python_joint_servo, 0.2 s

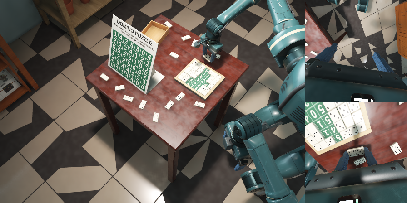R joints 57 102 -73 124 -93 73 -4, 285 -443 770, 0 0 -100, 46 -89 0, 47. L joints 90 35 -65 110 -81 113 -103, 395 131 960, 0 0 -100, 0 100 0, 110. Torso joints 262. Base. Camera 690 407 1879, -6 -50 -86, -98 18 -4
right.servo_j([0.990, 1.784, -1.281, 2.161, -1.632, 1.277, -0.077])
right.gripper.move(0.047)
left.servo_j([1.578, 0.618, -1.141, 1.922, -1.406, 1.975, -1.802])
left.gripper.move(0.110)
torso.move(0.262)
base.move(0.000, 0.000, 0.000)

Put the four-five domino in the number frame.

right.servo_j([0.988, 1.724, -1.241, 2.184, -1.644, 1.324, 0.421])
right.gripper.move(0.037)
